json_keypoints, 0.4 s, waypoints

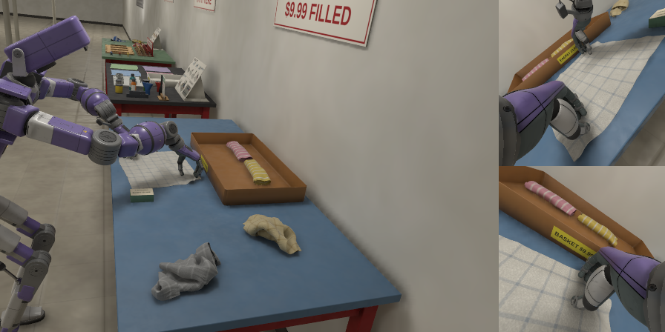R 706 -63 16, 1 5 -100, 100 -3 0, 39, tips 15 19 124, 21 74 125, 4 74 125, -12 75 122. L 471 136 15, -1 -5 -100, -95 31 0, 14, tips 16 -33 123, 21 -63 125, 4 -62 124, -13 -58 122. Base. Camera 371 -1569 694, 35 86 -37, 94 -32 12
{"right": {"points": [705.5, -69.6, 135.7, 676.6, -62.6, 15.7, 736.0, -64.4, 16.0], "thumb": [14.9, 19.3, 124.1], "index": [21.2, 73.8, 125.0], "middle": [4.0, 73.8, 125.4], "ring": [-12.1, 74.6, 121.5]}, "left": {"points": [472.5, 142.2, 134.4, 454.6, 141.7, 14.5, 487.2, 131.0, 14.6], "thumb": [15.5, -33.1, 123.4], "index": [20.7, -62.9, 124.7], "middle": [4.1, -62.0, 124.3], "ring": [-12.7, -58.1, 121.6]}, "base": [0.0, 0.0, 0.000]}

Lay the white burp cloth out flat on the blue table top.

{"right": {"points": [705.2, -71.7, 161.1, 674.4, -64.5, 41.3, 736.4, -66.4, 41.3], "thumb": [14.8, 19.2, 123.9], "index": [21.6, 74.3, 124.6], "middle": [4.0, 75.6, 125.2], "ring": [-12.1, 75.6, 121.5]}, "left": {"points": [472.7, 143.4, 158.8, 449.1, 144.7, 38.9, 492.6, 130.4, 38.9], "thumb": [14.9, -25.6, 124.3], "index": [20.7, -67.7, 125.6], "middle": [4.1, -67.7, 125.2], "ring": [-12.7, -68.8, 121.6]}, "base": [0.1, -0.1, 0.000]}
